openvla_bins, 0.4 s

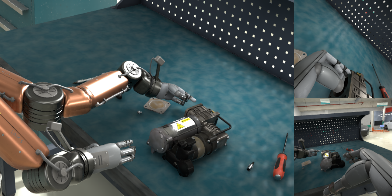R -87 111 1103, -3 -4 100, 99 -11 2, 81, tips 13 -10 103, 18 89 104, 3 90 105, -11 90 102. L 137 7 1475, 86 45 -22, -27 3 -96, 0, tips 18 -37 67, 15 -39 104, 5 -37 63, -9 -34 56. Camera 874, 9 -84 -54

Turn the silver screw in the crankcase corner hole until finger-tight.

128 129 128 128 128 128 255 128 128 128 128 128 128 128 128 128 128 128 128 133 132 143 128 128 128 0 128 128 128 128 127 128 128 128 128 128 128 128
